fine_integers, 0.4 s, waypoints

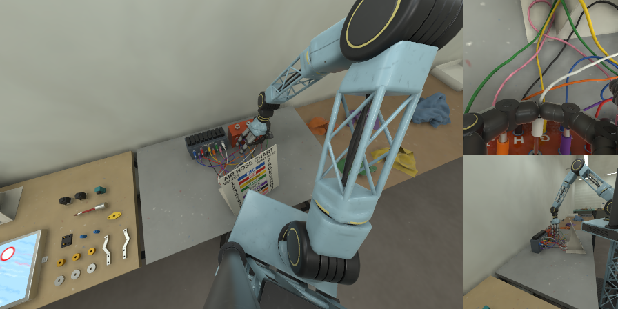R 486 297 90, -27 2 -96, -69 69 21, 0, tips 0 -14 158, 30 97 176, 0 8 160, -30 96 176. Camera -2 229 866, 42 18 -89, 40 -92 0
48573,29683,8996,11358,-26609,-1877,0,0,-1431,15779,3034,9718,17573,0,817,16017,-3034,9558,17625

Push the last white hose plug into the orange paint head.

49324,30412,8907,13468,-27473,-2034,0,0,-855,15415,3034,9700,17583,0,-139,15436,-3034,9524,17640
